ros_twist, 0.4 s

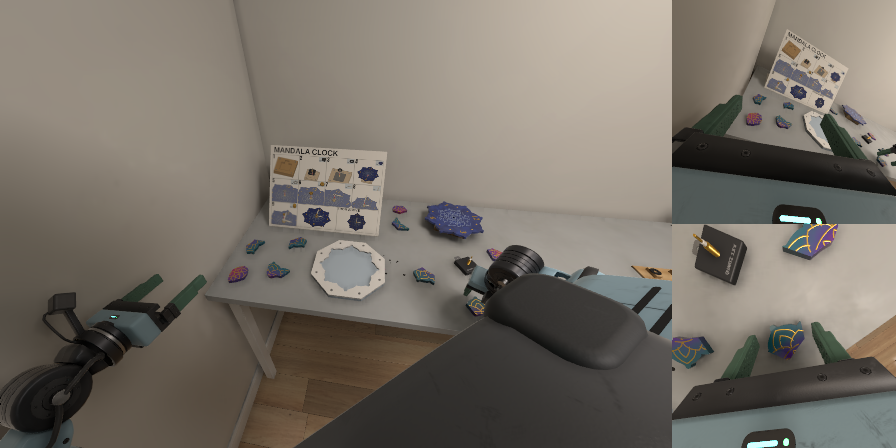R 268 -564 36, 13 -31 -94, -91 -42 1, 74. L 553 100 207, 72 -68 -15, -63 -73 25, 110. Base. Head -29 40. Camera 142 -41 603, 67 -37 -64, -48 -88 0

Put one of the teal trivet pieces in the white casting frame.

right_twist: {linear: {x: 0.001, y: 0.002, z: -0.034}, angular: {x: 0.00, y: 0.00, z: 0.01}}
right_gripper: {position: 0.074}
left_twist: {linear: {x: 0.000, y: 0.000, z: 0.000}, angular: {x: 0.00, y: 0.00, z: 0.00}}
left_gripper: {position: 0.110}
cmd_vel: {linear: {x: 0.000, y: 0.000}, angular: {z: 0.000}}
head: {pan: 0.00, tilt: 0.00}
